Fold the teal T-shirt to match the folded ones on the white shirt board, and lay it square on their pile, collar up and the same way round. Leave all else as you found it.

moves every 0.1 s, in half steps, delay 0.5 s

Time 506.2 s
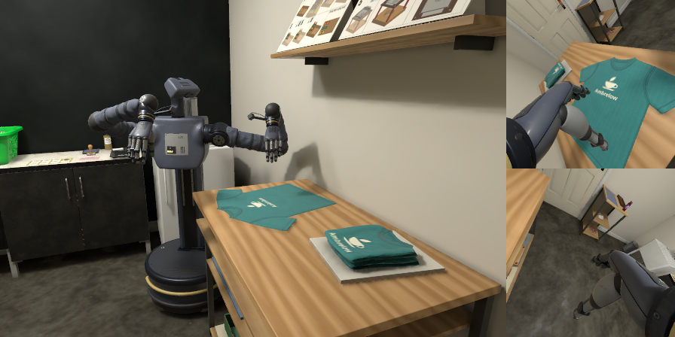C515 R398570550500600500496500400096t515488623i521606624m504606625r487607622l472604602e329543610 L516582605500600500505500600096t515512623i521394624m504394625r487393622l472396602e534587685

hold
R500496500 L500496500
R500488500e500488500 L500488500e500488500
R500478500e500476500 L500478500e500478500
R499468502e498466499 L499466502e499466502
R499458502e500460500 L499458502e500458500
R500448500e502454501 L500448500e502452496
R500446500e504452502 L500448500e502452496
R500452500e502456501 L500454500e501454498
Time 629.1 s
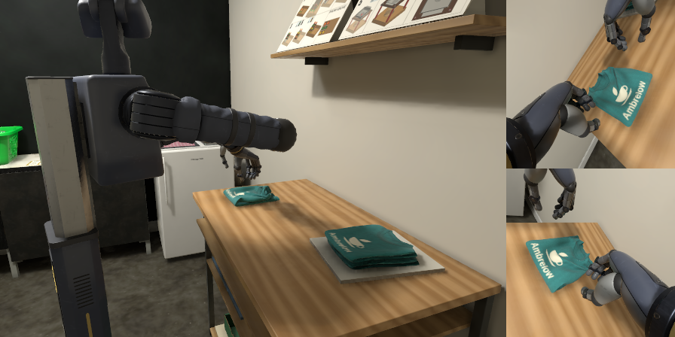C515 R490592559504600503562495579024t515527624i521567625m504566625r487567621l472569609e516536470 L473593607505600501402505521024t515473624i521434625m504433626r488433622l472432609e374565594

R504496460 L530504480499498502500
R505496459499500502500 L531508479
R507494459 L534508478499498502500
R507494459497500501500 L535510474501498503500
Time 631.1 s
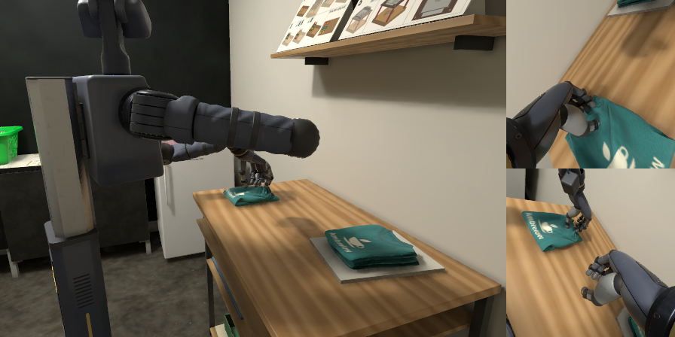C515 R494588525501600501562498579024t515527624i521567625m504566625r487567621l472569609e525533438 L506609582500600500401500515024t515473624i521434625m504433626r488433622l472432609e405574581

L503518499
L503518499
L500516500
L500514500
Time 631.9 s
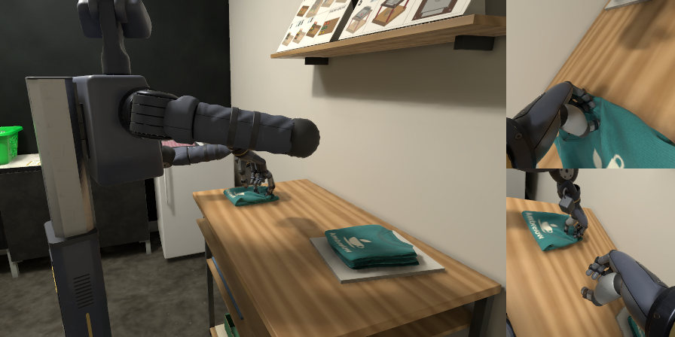C515 R494587525501600501562499579024t515527624i521567625m504566625r487567621l472569609e525533438 L508618581500600500401500515024t515473624i521434625m504433626r488433622l472432609e406576579

L500506500m500500499
L500508500
L500508500
hold
L498506499i500499501m500500501
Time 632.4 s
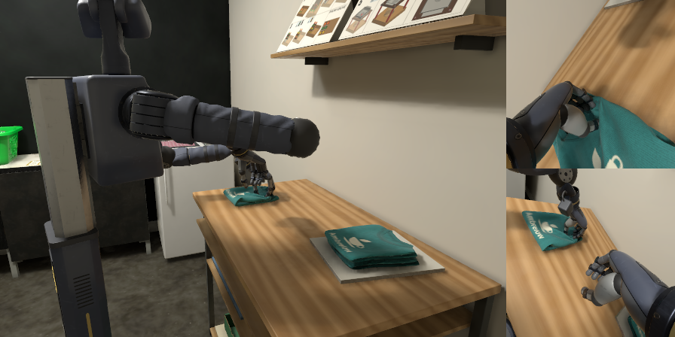C515 R494587525501600501562498579024t515527624i521567625m504566625r487567621l472569609e525533438 L508619582500600500401500515024t515473624i521434625m504433626r488433622l472432609e406576579

hold
hold
L503506499500500500500t500504500i500494500m500495500r500496500l500495500
L504506500499500497500t500514500i500483499m500485500r500488500l500489500
L505506498500500496500t500520500i500477499m500479500r500485500l501487500
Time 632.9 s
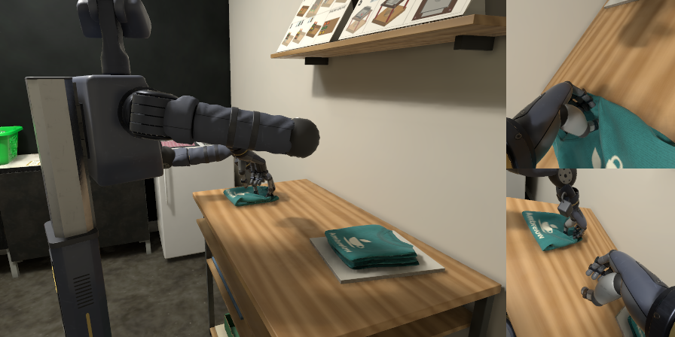C515 R494587525501600501562498579024t515527624i521567625m504566625r487567621l472569609e525533438 L508620582500600500401500515024t515473624i521434626m504434625r488433622l472432609e406576578

L505506498500500496500t500520500i500479499m500480500r500488500
L504506500499500497500t500518499i500486498m500486499l500495500
L502506501499500497500t500513499i500501500m500499500l499496500
L503506499t500501500i500503501m500500501l499498500
L504508500t501481499i500511501m500505500l500499500
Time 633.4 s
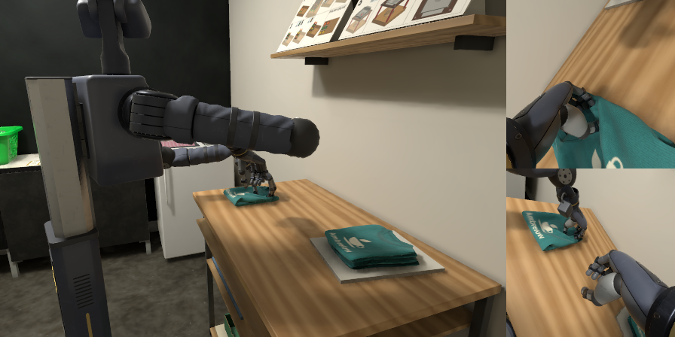C515 R494587525501600501562498579024t515527624i521567625m504566625r487567621l472569609e525533438 L509620581502600500401502514045t515481624i521420625m504421625r488423622l473422609e406577578

L506508501t502464495i500516500m500508499
L507508499t504452488i500522498m500512498
L508508497t503465490i500517498m500511499r500504500l500504500
L507504499t501487496m500509499r500510500l500509500
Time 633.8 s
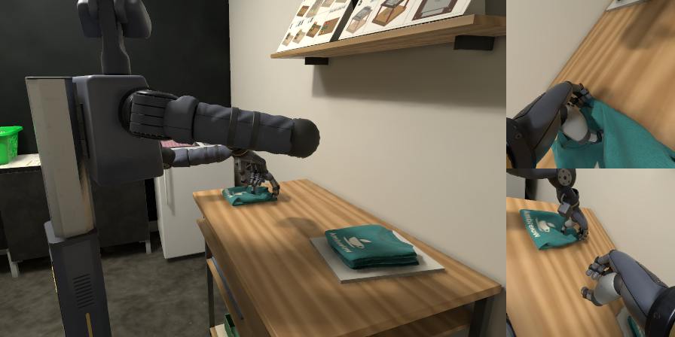C515 R494587524501600501562498579024t515527624i521567625m504566625r487567621l472569609e525533438 L510620581504600500401504515068t515495624i521412625m504411625r488417622l472415609e406577578

L505500498t499505504m500506500r500512500l500512500
Lt498511506i500501500m500504501r500510500l500510500
Lt498511506i500499501r500507500
L499500502t499509504i500497501l500503500
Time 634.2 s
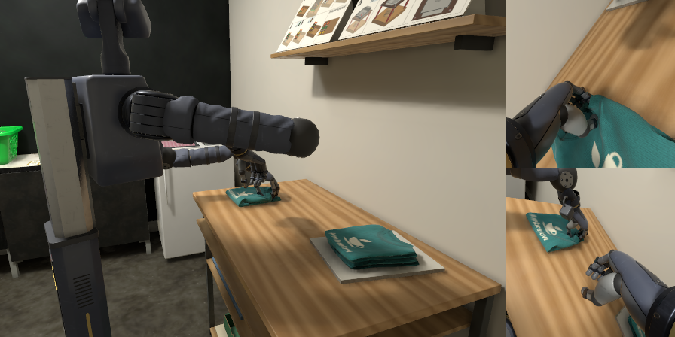C515 R494588525501600501562499579024t515527624i521567625m504566625r487567621l472569609e525533438 L511621581504600499401504515010t518452616i521432624m504423624r488417622l473416609e407577577

Lt499507503r500503500l500502500
Lt499506502r500503500l500502500
Lt499507502l500502500
L497500501i500499501
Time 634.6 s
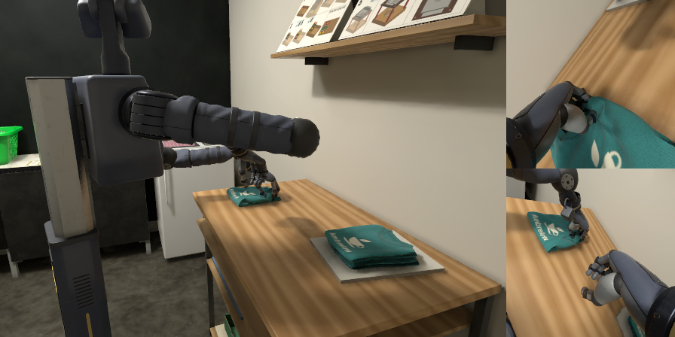C515 R494587525501600501562498579024t515527624i521567625m504566625r487567621l472569609e525533438 L512621581504600499401504515012t516458620i521434624m504429624r488430622l472429609e408577577

L499490502t499506502
L501478503t500506502m500499501
L502468501t500504501
L500464500499500502500m500500501l500501500
L499464502m500501500r500501500
L496466505t500513501i500494500m500497500r500490500l500490500
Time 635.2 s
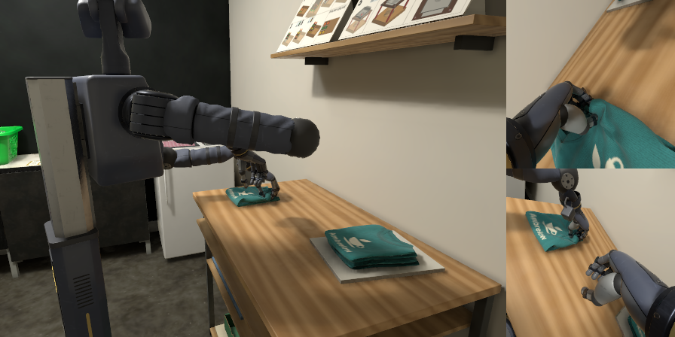C515 R494587525501600501562498579024t515527624i521567625m504566625r487567621l472569609e525533438 L512620581504600499401504515019t515464623i521431625m504429625r488434622l472432609e408577577

L489466510502502501500t500520501i500486500m500489500r500486500l500483500
L481464518t500518500
L471464527499502502500r500490499l501491500
L464468532499502502500i500498500
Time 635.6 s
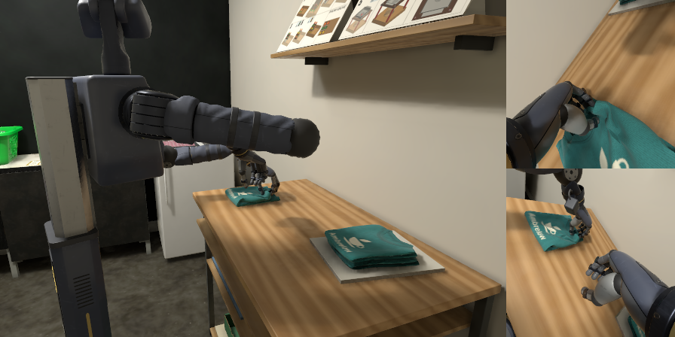C515 R494587525501600501562499579024t515527624i521567625m504566625r487567621l472569609e525533438 L512613581504600499401504515024t515469624i521431626m504428626r488434622l472433609e408574579

L460472537499502502500r500497500
L458478536499504502500
L459482534
L461488535
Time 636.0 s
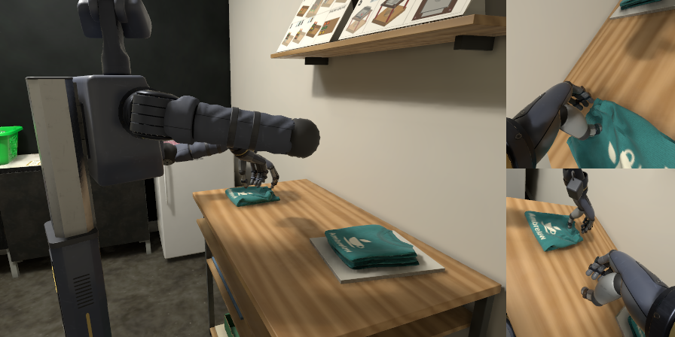C515 R494587525501600501562499579024t515527624i521567625m504566625r487567621l472569609e525533438 L508605585503600500401503516055t515488625i521417626m504418626r488420622l472415609e406572583

L462490533499502502500
L462492533
L464494532500502500500
L464494532
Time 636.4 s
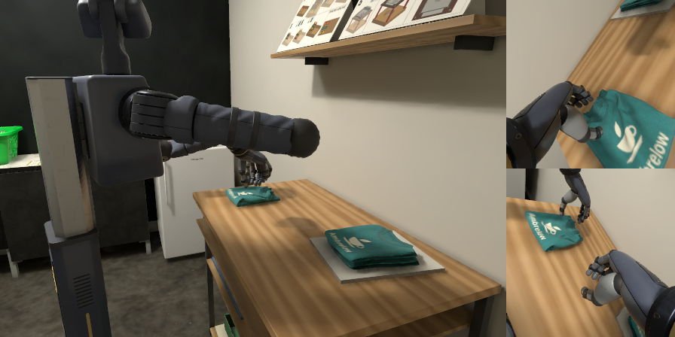C515 R494587525501600501562499579024t515527624i521567625m504566625r487567621l472569609e525533438 L500600592502600500402502518056t515489624i521417626m504417626r488417622l473414610e399570587

L465496531500502500500
L467498527
L469498526500502500500
L472498525
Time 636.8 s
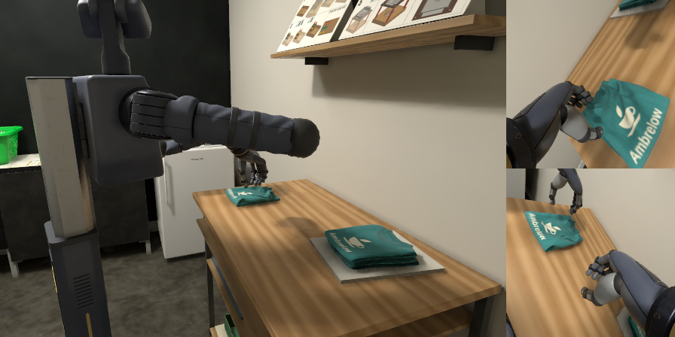C515 R494587525501600501562499579024t515527624i521567625m504566625r487567621l472569609e525533438 L492599599502600499402502519056t515489624i521417626m504417626r488417622l473414610e392569590

L475498522
L479498517500502500500
L487500510
hold
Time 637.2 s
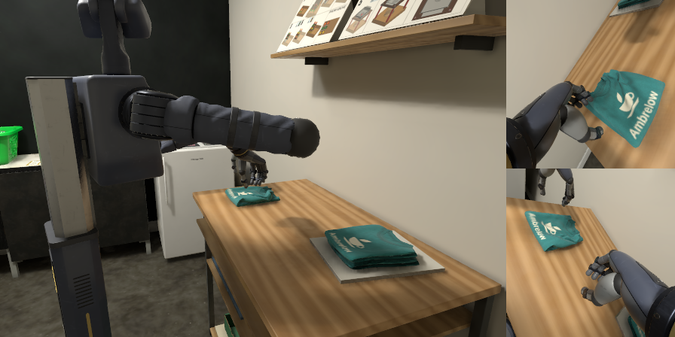C515 R494587525501600501562499579024t515527624i521567625m504566625r487567621l472569609e525533438 L485598605502600499402502520056t515489624i521417626m504417626r488417622l473414610e386567592

hold
R501500503i500501500r500499500l500499500 L502500501t500499500m500501500r500501500l500499499
R507504514t500504500i500497500m500495500r500495500l500494500 L507502499t500494500i500505500m500506500r500505500l500503499
R514508528 L513502499499502502500l500504500
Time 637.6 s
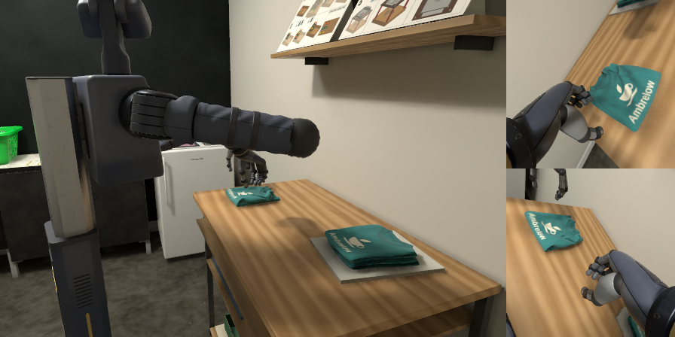C515 R494587525501600501562499579024t515527624i521567625m504566625r487567621l472569609e525533438 L480597610502600499402502521056t515489624i521417626m504417626r488417622l473414610e383566593

R519510537500498500500t500504500m500495500r500495500l500494500 L520504500i500505500m500506500r500505500l500505500
R522512540t500503500i500497500m500495500r500495500l500494500 L522504499500502500500t500496500i500505500m500506500r500505500l500506500
R523512543502498501500t500503500i500497500m500495500r500495500 L522506499501504498500t500496500i500506500m500506500r500505500
R522514544502498501500t500503500m500495500 L523504497i500506500m500506500r500505500l500505500
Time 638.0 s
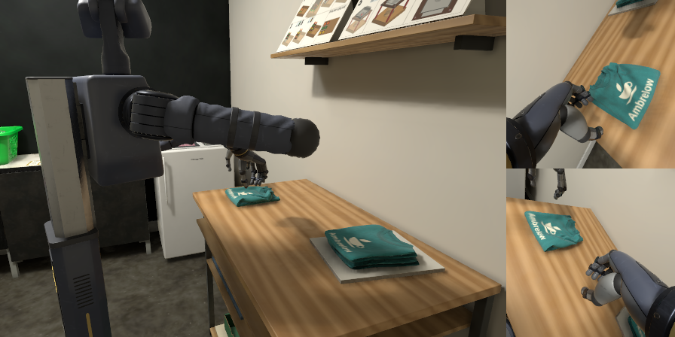C515 R495588526501600501562498579023t515528624i521567625m504566625r487565621l472567610e525533439 L480598610502600499402502521054t515488624i521418626m504419626r488418622l473415609e383567593

R523514547500496500500t499504500i500497500 L523506497500504500500t500496500i500506500m500506500r500506500l500505500
R525516548t499504500i500497500 L525508498502504501500t500496500i500506500m500506500r500506500l500505500
R526516551501498498500i500497500 L527510499500504500500t500496500i500506500m500506500r500506500l500505500
R526518551503498499500t500502500i500497500 L527510499500504500500t500496500i500506500m500506500r500506500l500505500
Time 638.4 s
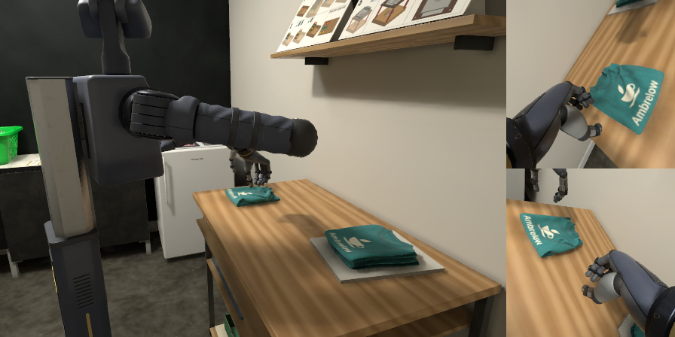C515 R499590534501600501561499579013t516533624i521563625m504559625r487559622l472559610e524534444 L485599610502600499403502524040t515482624i521425626m504427626r488425622l473422609e388566593

R524518550502496501500i500501500 L527508499500504500500t500496500i500506500m500506500r500506500l500505500
R521520548t501506498i500498499m500498499 L529508497500504500500t500496500i500506500m500506500r500506500l500505500
R518520549501498498500t500500501i500498500m500501500 L529512497500506500500t500495500i500506500m500506500r500506500l500505500
R517520547501496498500t501505499i500498500m500499500 L529512497t500495500i500506499m500504499r500506500l500505500
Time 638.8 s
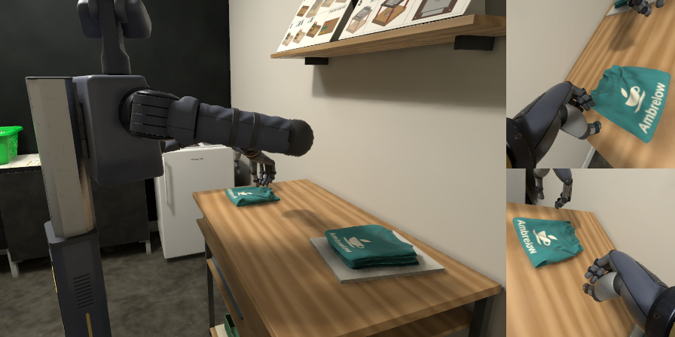C515 R505594545501600501559499581005t515537624i521559625m504556625r487557621l472558610e523535451 L490600609502600499404502526028t515477624i521433626m504435626r488432622l473428609e394566592

R515520546t501510496i500495499m500498499 L529512497501504498500t500495500l500505500
R512522547t500498500i500499500m500501500 L530512496t500495500i500502500l500505500
R511522546i500500501 L532514496t499495500l500504500
R511520546m500502501 L533516495502500501500t499495500
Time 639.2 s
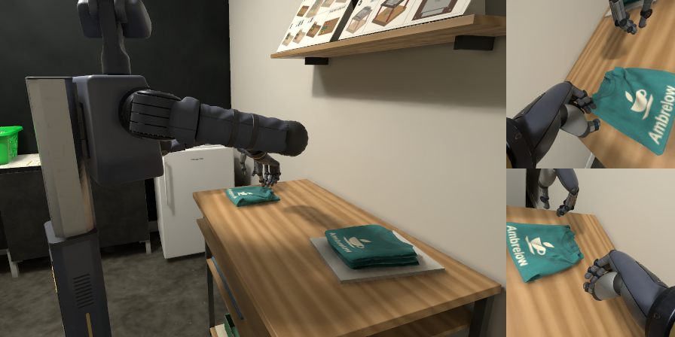C515 R509598556501600501557499582000t515540623i521557624m504555625r487557621l472558610e521537459 L496603609501600499405502530016t515473624i521440626m504442626r488440622l473434609e401565590

R510520543 L532516496t500497499i500502499m500501500
R507522538 L528516495t501489497i500506498m500503499
R506522531 L524514495t500498500i500499500m500500501
R505520524 L518516495i500498501m500499501
